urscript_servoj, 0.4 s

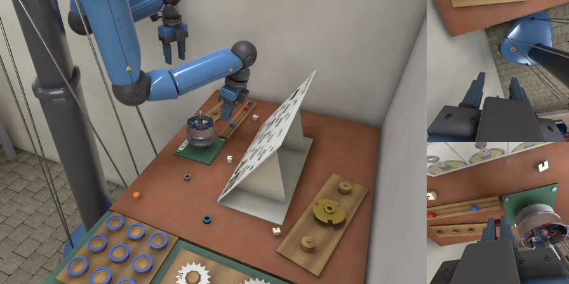R joints -14 -1 103 11 -109 55, 385 -99 94, -16 14 -98, -61 -79 -2, 12. L joints -12 -28 141 0 -113 -48, 251 180 175, 1 0 -100, -86 -50 -1, 49. Torso joints 840. Base. Camera 170 -992 704, 15 77 -62, 98 -18 1
servoj([-0.2447, -0.0156, 1.8028, 0.1859, -1.9013, 0.9544]) # right
rq_move(222) # right
servoj([-0.2082, -0.4809, 2.4625, -0.0011, -1.9667, -0.8366]) # left
rq_move(123) # left
set_torso([0.840])
set_base([0.000, 0.000, 0.0000])

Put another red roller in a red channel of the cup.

servoj([-0.2232, -0.2007, 2.1407, 0.0578, -1.9508, 0.8335]) # right
rq_move(229) # right
set_base([0.000, 0.000, -0.0001])
